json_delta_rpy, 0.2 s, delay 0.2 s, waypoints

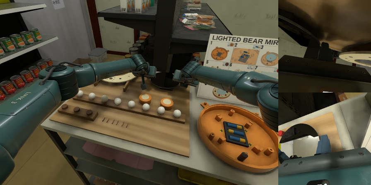R 744 -19 36, 69 6 -72, -2 -100 -9, 0. L 745 165 37, 70 -8 -71, 1 100 -9, 0. Base. Head 17 39. Camera 111 25 447, 74 23 -63, 30 -96 0

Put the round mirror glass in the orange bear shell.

{"right": {"position": {"x": 0.0, "y": 7.4, "z": -1.3}, "rotation": {"roll": 0.1, "pitch": -0.5, "yaw": 0.1}}, "left": {"position": {"x": -0.4, "y": -8.0, "z": -1.9}, "rotation": {"roll": 0.0, "pitch": 0.0, "yaw": -0.5}, "grip": 0.03}, "base": {"forward": 0.2, "left": -0.1, "turn_left": 0.0}, "head": {"pan": -0.9, "tilt": 0.0}}
